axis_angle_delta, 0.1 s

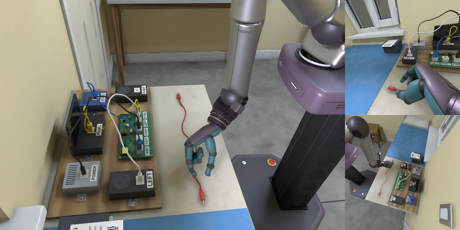R 429 262 50, -5 71 -70, 100 8 0, 11, tips 15 29 124, 15 65 126, 6 43 74, -10 40 66, -21 39 60. Base. Camera 545 690 656, -5 -74 -68, -100 4 3

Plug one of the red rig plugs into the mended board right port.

position: 0.0 0.6 -0.3; rotation: -0.73 -0.37 0.57 0.1; gripper: 1.0; thumb: 0.0 0.0 0.0; index: 0.0 0.0 0.0; middle: 0.0 0.0 0.0; ring: 0.0 0.0 -0.1; little: 0.0 0.0 0.0
base: 0.0 0.0 0.0
